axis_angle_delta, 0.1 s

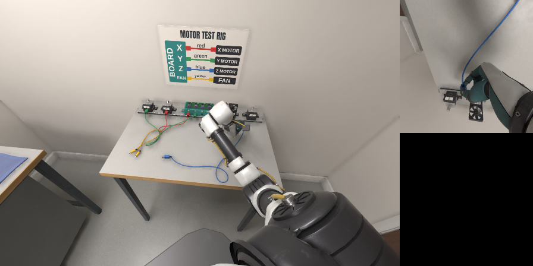R 433 -552 87, 18 -94 -29, -8 28 -96, 0, tips 16 37 124, 17 58 125, 6 45 63, -10 43 56, -22 42 51. Base. Head -34 45. Camera 76 -51 631, 56 -40 -72, -56 -83 2

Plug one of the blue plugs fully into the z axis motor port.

position: -0.1 -4.7 -0.4; rotation: -0.96 0.03 -0.29 10.5; thumb: 0.2 1.4 -0.5; index: 0.2 -1.5 -0.6; middle: 0.0 0.0 0.0; ring: 0.0 0.0 0.0; little: 0.0 0.0 0.0
